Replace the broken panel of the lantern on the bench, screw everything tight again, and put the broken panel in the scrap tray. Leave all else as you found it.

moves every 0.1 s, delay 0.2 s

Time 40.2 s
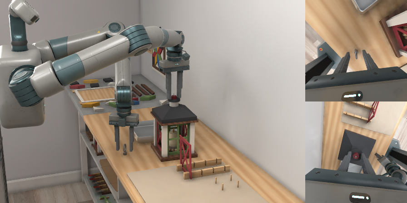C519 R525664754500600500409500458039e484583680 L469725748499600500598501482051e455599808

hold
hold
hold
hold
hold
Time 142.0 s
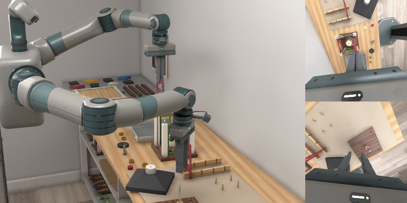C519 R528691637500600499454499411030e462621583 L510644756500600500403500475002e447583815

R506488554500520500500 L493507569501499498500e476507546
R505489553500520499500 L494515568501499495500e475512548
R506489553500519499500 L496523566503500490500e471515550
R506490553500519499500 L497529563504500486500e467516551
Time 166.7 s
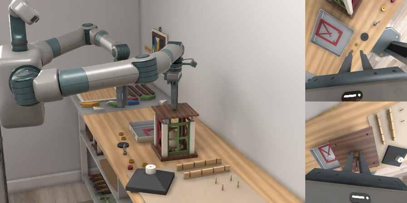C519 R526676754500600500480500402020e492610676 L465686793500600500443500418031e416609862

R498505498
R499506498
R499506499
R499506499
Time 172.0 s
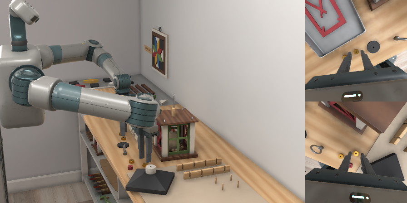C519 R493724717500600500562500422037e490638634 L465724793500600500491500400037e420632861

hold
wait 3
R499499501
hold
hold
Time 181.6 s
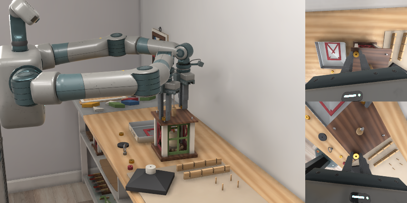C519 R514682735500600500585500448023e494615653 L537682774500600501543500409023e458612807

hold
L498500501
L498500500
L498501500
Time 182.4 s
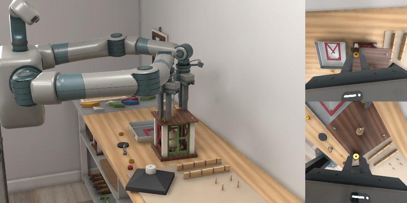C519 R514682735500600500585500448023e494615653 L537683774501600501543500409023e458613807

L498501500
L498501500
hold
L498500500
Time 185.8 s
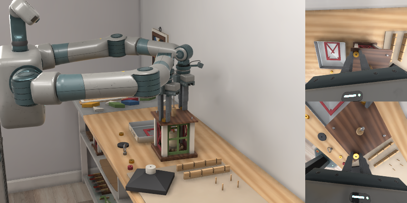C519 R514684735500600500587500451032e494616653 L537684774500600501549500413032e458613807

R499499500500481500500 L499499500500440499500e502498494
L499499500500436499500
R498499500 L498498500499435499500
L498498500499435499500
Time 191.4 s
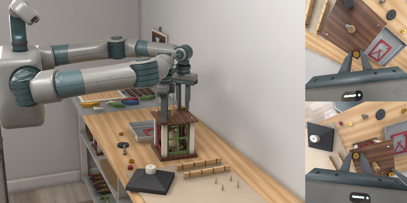C519 R514684735500600500496500600032e493608653 L537684774501600500406501533031e458616808

R499499500500428500500 L498499499500428500500e502501493
R499499500500428500500 L498499500499429500500
R499499500500428500500 L498499500499429499500e502497496
R498499500500429500500 L498498500500429499500
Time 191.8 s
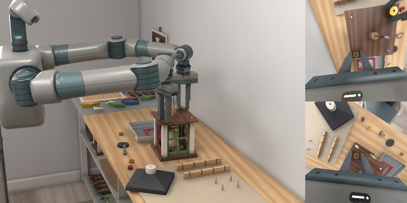C519 R514684735500600500424500565032e493610653 L537684774500600501412501453031e458616808

R498499500500429501500 L498498500500428500500
R498499500500429501500e501505503 L499498500500428500500
R499499500500429501500 L499499500499428500500
R499499500500429500500 L499500500499428499500
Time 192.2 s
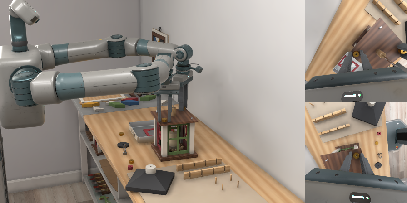C519 R514684735500600499401500488032e493613653 L537684774500600501475501403031e458614808

R499499500500428500500 L498500500499428499500e502500496
R499499500500428500500 L498499500500429499500
R499499500500428500500 L498498500500429500500
R499499500500429501500e500504502 L498498500500429500500e502500493
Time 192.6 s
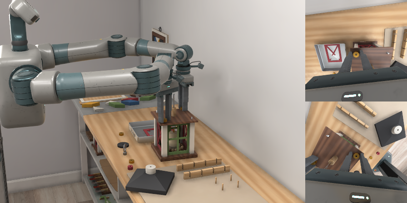C519 R514684735500600499442500419032e494614653 L537684774501600501554500416031e458614808

R499499500500429501500 L498499500499428500500
R499499500500429500500 L498499500499428499500e501499497
R498499500500428500500 L498499500499428499500
R498499500500428500500 L498499501500428499500
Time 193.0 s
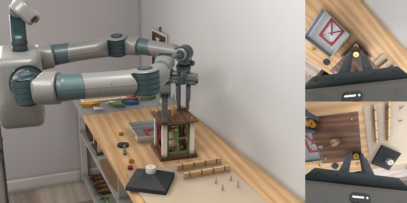C519 R514684735500600500520500402032e494615653 L537684774500600501599500483031e458613807

R499499500500428500500 L499499500500429499500e501497494
R499499500500434500500 L499499500500434500500
R499499500500460500500 L499499500500460500500
R498499500500492500468 L498499500500492500469
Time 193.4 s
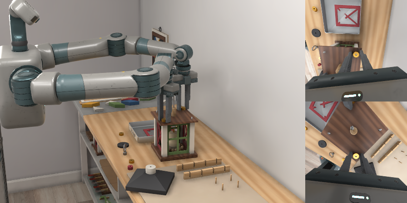C519 R514684735500600500585500448032e494616653 L537684774501600501580499560031e458611807

R499499500500528500500 L498499500500527500500
R499499500500552500500e500496503 L498499501500551500500
R499499500500565500500 L498499501500565500500
R499499500500570499500 L498499501500570500500e502505497
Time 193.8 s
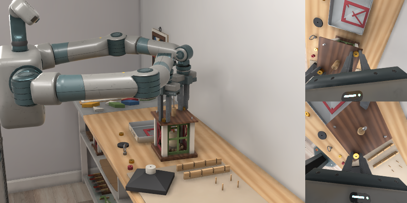C519 R514684735500600500579500438023e494616653 L537684774500600501586499551022e458612807

R499499500499571499500 L498499501500571500500
R499499500500572500500 L498499501500572500500
R499499500500572500500 L499499501501572500500e502504495
R499499501499572499500 L499499501501572500500
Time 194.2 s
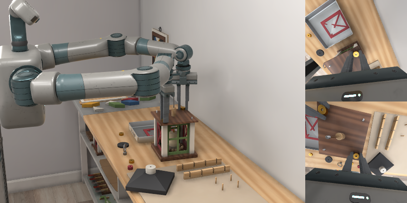C519 R514684735500600500509500400023e494615652 L537684774501600500596499473022e458613808

R499499501499572499500 L499499501501572500500
R499499501499572500500 L499499501501572500500
R499499500500572500500e500495503 L499499501501572500500e504505493
R499499500500571500500 L499499500501571500500
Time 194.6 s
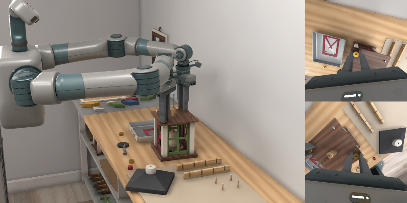C519 R514684735500600500433500426023e494614653 L537684774501600500544499410022e458615808

R499499500500571499500 L499499500501571500500
R499499500500572500500 L498499500502572500500e503502493
R499499500500572500500 L498499500502572500500
R499499500499572500500 L498499500502572500500
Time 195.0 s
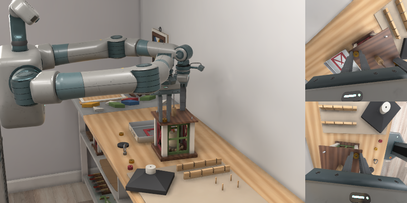C519 R514684735500600500400500510023e493612653 L537684774500600500455500411022e458615808

R499499500499572500500 L498499500501572500500e502502494
R499499500499572500500 L498499500501572500500
R500499500500572499500e500494505 L498499500501572500500
R500499500500572499500 L498499499501572500500
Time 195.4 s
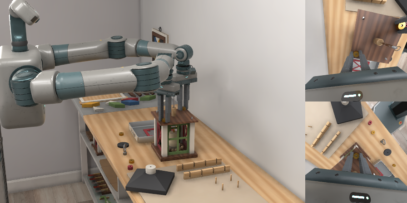C519 R514684735499600500432500574023e493611653 L537684774500600500407500463022e458615808

R500499500499571499500 L498499499501572500500
R500499500499571499500 L498499499501572500500
R500499500499572499500 L498499499500572500500e501503496
R500499500499572499500e499493505 L498499499500571500500
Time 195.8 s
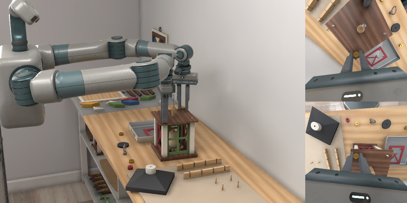C519 R514684735499600500518500598023e493608653 L537684774501600501415500553022e458616808

R500499500499572499500 L498499499500571500500
R500499500499572499500 L497499500500572501500
R500499499499572499500 L497499500501572501500
R500499499499568500500 L497499500501568501500e502503494
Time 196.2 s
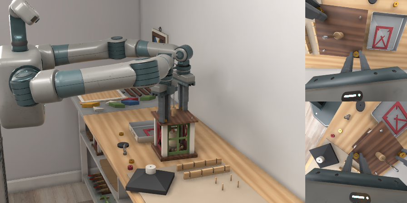C519 R514684735500600501579500561023e493606653 L537684774501600500471500596022e458617808

R499499499499549500500 L497499500501549501500
hold
hold
R499499499499502500500 L497499500501502500500
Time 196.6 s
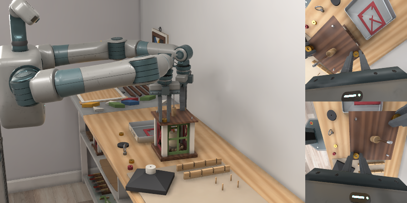C519 R514684735500600501600500504023e492604653 L537684774501600500532500595022e458617808

hold
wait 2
L498499500500500500500
hold
hold
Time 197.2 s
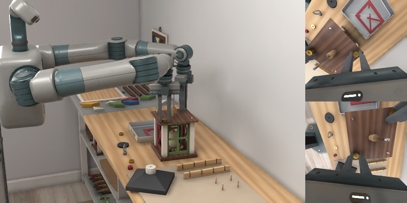C519 R514684735500600500600500502023e492604653 L537684774501600500535500594022e458617808

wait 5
R499499499499492500510 L498499500501492500510
R499499499499481500509 L497499500501481500509
R499499500499462501500 L498499500500462500500
R499499500500446501500 L498499500500446500500
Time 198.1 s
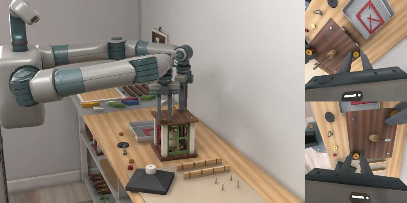C519 R514684735500600500600500509032e492604653 L537684774501600500527499596031e458617808

R499499501500434500500 L498499500499435500500e503501494
R499500500500430500500 L498499500500430500500
R498499500500428500500 L498498500500429499500
R498499500500428500500 L498498500500428499500e501498496
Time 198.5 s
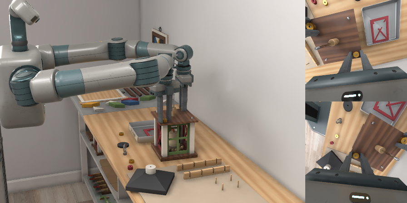C519 R514684735500600500572500570032e493607653 L537684774500600500461500592031e458617808

R498499500500428500500 L498499500500428499500
R499499500500428500500 L499499500499428500500
R499499499500429500500e501506502 L499499500499428500500
R499499500500429501500 L498499500499428500500
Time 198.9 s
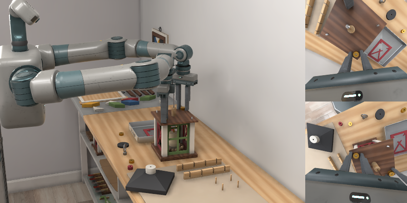C519 R514684735500600499497501600032e493609653 L537684774501600501406500534031e458617808

R499499500500428501500 L498499500500428499500e502498495
R499499500500428500500 L498499500500429499500
R499499500500428500500 L498499500500429500500
R498499500500428500500 L498499500499429500500
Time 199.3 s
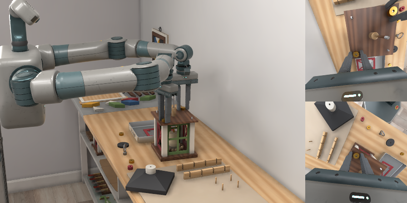C519 R514684735500600499424500565032e493611653 L537684774501600501412501453031e458616808

R499499500500428501500 L498499500499428500500e503501494
R499499500500428501500 L499499500500428499500
R499499500500429501500 L498499500500428500500e502497493
R498500500500429500500 L498499500500428500500
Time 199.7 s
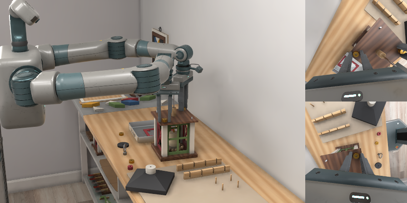C519 R514684735500600499401500488032e494613653 L537684774501600501475501403031e458616808

R498500500500428500500e500503501 L498499500499428499500
R499499500500428500500 L499498500499428499500
R499498500500428501500 L498498500499428499500e502498496
R499499500500428501500 L498498500499429500500
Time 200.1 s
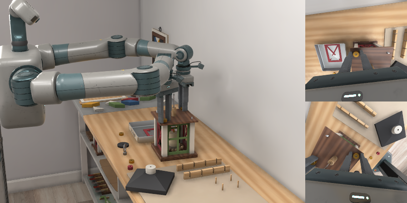C519 R514684735500600500442500419032e494614653 L537684774501600501554500416031e458615808

R499499500500428501500 L498499500500429500500
R499499500500428500500 L498499500500429500500
R499499500500429500500 L499500500500428499500e501499495
R498499500500429500500 L499499500500428499500
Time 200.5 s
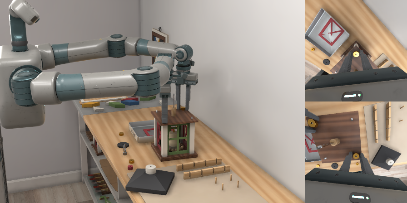C519 R514684735500600500521500402032e494615653 L537684774500600501599500483031e458614807

R498499500500428500500 L498499500500428499500
R498499500500433500500 L498498500499433499500
R499499500500459500500 L498499500499459499500
R499499500500492500468e500498502 L498499501500492500469
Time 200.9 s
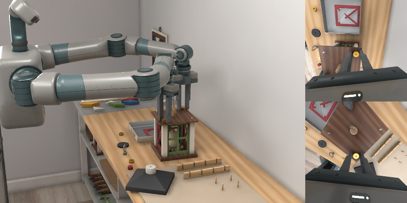C519 R514684735500600500586500448032e494617653 L537684774500600501580499561031e458613807

R499499500500528500500 L498499500500528500500
R499499500500552500500 L498499500500552500500e503503495
R499499500500565499500 L498499500500565500500
R499499500500570499500 L498499500501570501500
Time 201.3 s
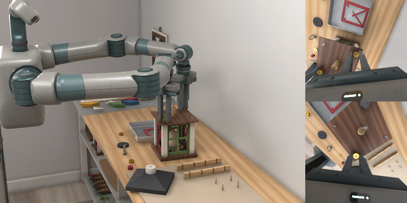C519 R514684735500600500579500439023e494616653 L537684774501600500586499551023e458613808

R499499500500571499500 L498499500501571501500e502504493
R499499500500572499500 L498499500501572501500
R499499500499572499500 L498499500501572500500
R499499500499572499500 L498499500501572500500
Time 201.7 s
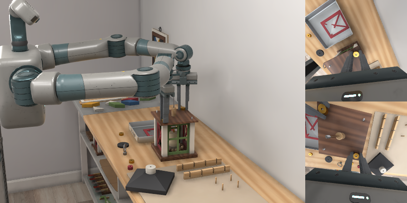C519 R514684735500600500510500400023e494615652 L537684774501600500596499473023e458614808

R499499500499572499500e500496504 L498499500501572501500e502505493
R499499500499572499500 L498499500501572501500
R499499500499572500500 L498499500501572501500
R499499500500571500500 L498499500501571500500e503503494
